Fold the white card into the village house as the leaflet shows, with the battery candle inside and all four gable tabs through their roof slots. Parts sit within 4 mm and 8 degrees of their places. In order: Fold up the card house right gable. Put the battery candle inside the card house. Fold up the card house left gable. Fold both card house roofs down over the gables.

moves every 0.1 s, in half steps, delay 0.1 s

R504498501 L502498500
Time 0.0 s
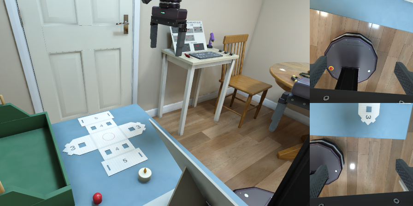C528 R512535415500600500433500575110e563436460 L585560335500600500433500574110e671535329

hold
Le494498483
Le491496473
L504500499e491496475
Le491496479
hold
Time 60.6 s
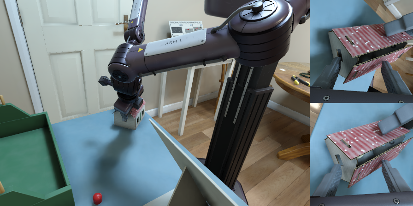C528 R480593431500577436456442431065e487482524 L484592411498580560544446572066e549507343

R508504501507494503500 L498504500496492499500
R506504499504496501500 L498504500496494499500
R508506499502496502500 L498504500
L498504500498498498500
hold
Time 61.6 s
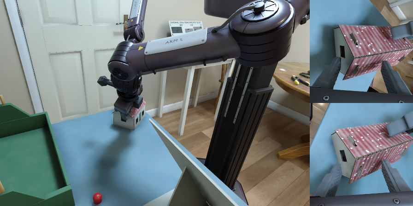C528 R480592433501579438461444427065e487481524 L484591409497582558539448576068e549507342

R480432540 L532432461
R478434538500500500509 L530434461
R482450529 L522450470
R491470518 L514468484
R495486507 L507484493
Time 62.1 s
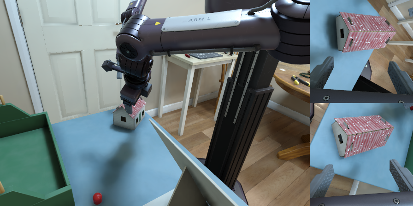C528 R474577443501579438461444427090e495471536 L490575400496582558539448576088e557501329

L503494495500502500503
hold
hold
hold
hold
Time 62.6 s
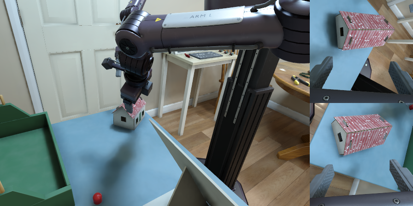C528 R474576443501579438461444427090e496470538 L491574399497582558539448576091e558500328

L502500500
hold
hold
R502498500
hold
hold
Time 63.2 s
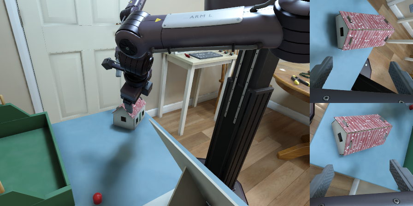C528 R474576443501579438461444427090e496470538 L490574399497582558539448576091e558500328

hold
hold
hold
hold
hold
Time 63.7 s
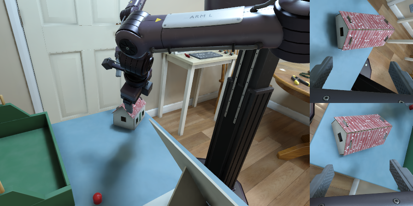C528 R474576443501579438461444427090e496470538 L490574399497582558539448576091e558500328

done
